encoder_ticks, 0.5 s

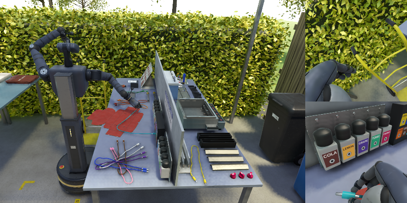R joints 69 10 129 124 -4 -45 -18, 128 -643 78, 37 -47 -80, -78 -63 0, 1, tips 13 36 124, 17 58 126, 7 45 63, -10 43 56, -22 42 51. L joints 129 33 -83 85 91 -99 52, 530 143 589, 0 0 -100, -100 0 0, 96, tips 15 12 123, 21 -106 124, 4 -106 125, -13 -107 122, -28 -104 102. Torso joints 761. Base. Camera -1732 -629 1081, 89 -7 -45, -6 -100 4
2837,2165,3515,3458,2000,1530,1839,1,13,36,124,17,58,126,7,45,63,-10,43,56,-22,42,51,3519,2424,1106,3017,3086,927,2644,96,15,12,123,21,-106,124,4,-106,125,-13,-107,122,-28,-104,102,761,0,0,2048

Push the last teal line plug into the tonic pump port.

2863,2313,3545,3404,1917,1663,1927,0,17,53,118,19,41,119,7,45,62,-11,43,55,-21,42,51,3518,2425,1106,3019,3086,927,2645,96,15,12,123,21,-106,124,4,-106,125,-13,-107,122,-28,-104,102,762,0,0,2048
